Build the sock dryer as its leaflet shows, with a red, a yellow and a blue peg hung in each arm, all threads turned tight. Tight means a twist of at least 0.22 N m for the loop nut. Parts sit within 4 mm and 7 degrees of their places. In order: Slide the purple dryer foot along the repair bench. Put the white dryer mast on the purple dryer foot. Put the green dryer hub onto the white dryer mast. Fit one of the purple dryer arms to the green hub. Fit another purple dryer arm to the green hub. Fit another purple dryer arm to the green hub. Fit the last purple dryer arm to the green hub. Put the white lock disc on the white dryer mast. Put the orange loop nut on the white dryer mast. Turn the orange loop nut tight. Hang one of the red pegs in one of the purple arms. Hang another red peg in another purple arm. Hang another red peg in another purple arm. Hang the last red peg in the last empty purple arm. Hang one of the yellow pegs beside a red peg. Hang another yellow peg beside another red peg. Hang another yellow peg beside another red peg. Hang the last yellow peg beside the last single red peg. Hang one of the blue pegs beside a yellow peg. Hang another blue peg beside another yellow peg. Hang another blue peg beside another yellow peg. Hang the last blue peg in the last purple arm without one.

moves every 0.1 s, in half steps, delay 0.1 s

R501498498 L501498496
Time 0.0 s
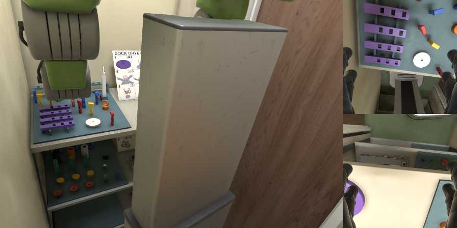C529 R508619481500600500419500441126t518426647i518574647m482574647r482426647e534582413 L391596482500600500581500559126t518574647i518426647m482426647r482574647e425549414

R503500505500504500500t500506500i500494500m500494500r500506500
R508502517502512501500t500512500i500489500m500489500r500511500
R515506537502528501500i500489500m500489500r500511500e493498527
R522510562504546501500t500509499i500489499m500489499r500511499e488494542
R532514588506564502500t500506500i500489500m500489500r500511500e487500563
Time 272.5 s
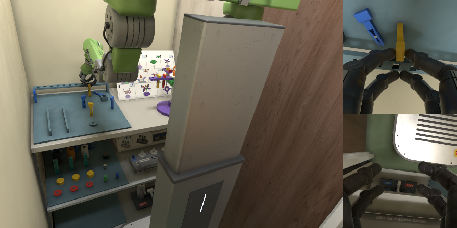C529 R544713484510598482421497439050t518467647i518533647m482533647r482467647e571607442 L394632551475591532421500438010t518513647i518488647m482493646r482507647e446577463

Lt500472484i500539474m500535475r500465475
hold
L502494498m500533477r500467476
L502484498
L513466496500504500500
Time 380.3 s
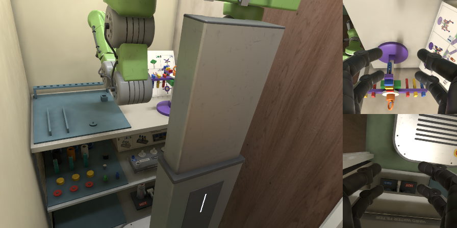C529 R544713484510598482421497439050t518467647i518533647m482533647r482467647e571608442 L452593515540588524454496589047t519531647i518468646m482469646r482531647e459570439

hold
hold
hold
hold
hold
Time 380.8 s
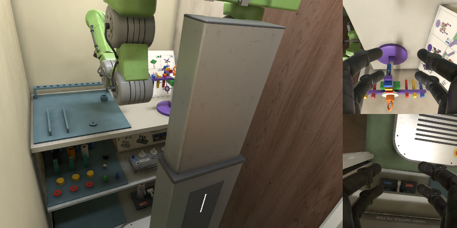C529 R544713484510598482421497439050t518467647i518533647m482533647r482467647e571608442 L451593515540589524454496589047t519531647i518468646m482469646r482531647e459570439

hold
hold
hold
hold
hold
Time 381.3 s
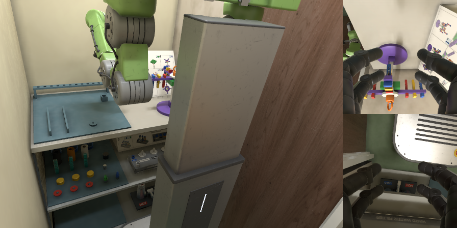C529 R544713484510598482421497439050t518467647i518533647m482533647r482467647e571608442 L451593515540589524454496589047t519531647i518468646m482469646r482531647e459570439

done
